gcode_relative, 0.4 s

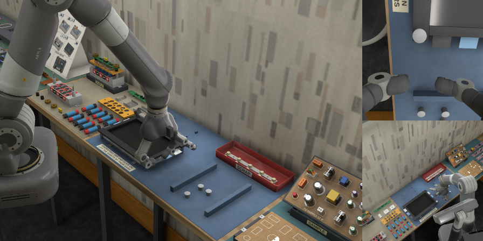R 474 62 71, 4 2 -100, 88 47 4, 32, tips 0 -29 158, 30 123 159, 0 26 160, -30 123 159. Base. Camera 222 -1080 899, 23 83 -50, 97 -25 3

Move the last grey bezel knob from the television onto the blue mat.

G91 G1 X-28.2 Y44.9 Z-14.1 A0.0 B0.0 C0.0 S31.6
